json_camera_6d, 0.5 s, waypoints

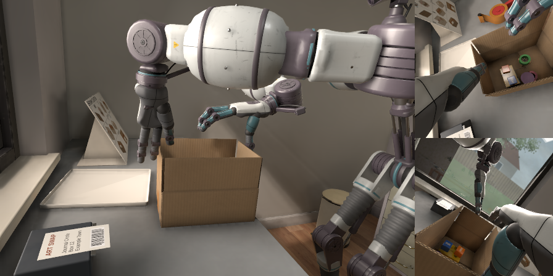R 59 14 763, -48 87 12, -84 -42 -33, 119, tips 21 -32 141, 30 149 140, 6 150 141. L -106 48 574, 15 97 -18, 45 -23 -86, 34, tips 73 -128 92, 37 -175 123, 6 -190 126. Base. Camera 1177, 7 -97 -25
{"right": {"position": [0.059, 0.014, 0.763], "rotation": [0.238, 0.266, -0.934, -0.842, -0.424, -0.335], "gripper": 0.119, "thumb": [0.021, -0.032, 0.141], "index": [0.030, 0.149, 0.140], "middle": [0.006, 0.150, 0.141]}, "left": {"position": [-0.106, 0.048, 0.574], "rotation": [0.879, -0.053, 0.474, 0.451, -0.229, -0.863], "gripper": 0.034, "thumb": [0.073, -0.128, 0.092], "index": [0.037, -0.175, 0.123], "middle": [0.006, -0.190, 0.126]}, "base": [0.000, 0.000, 0.000]}

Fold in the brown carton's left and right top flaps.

{"right": {"position": [0.038, 0.014, 0.758], "rotation": [0.239, 0.265, -0.934, -0.834, -0.436, -0.337], "gripper": 0.119, "thumb": [0.021, -0.037, 0.138], "index": [0.030, 0.150, 0.140], "middle": [0.006, 0.151, 0.141]}, "left": {"position": [-0.087, 0.054, 0.580], "rotation": [0.879, -0.053, 0.474, 0.452, -0.227, -0.863], "gripper": 0.035, "thumb": [0.073, -0.128, 0.092], "index": [0.038, -0.178, 0.118], "middle": [0.006, -0.189, 0.126]}, "base": [0.000, 0.000, 0.000]}
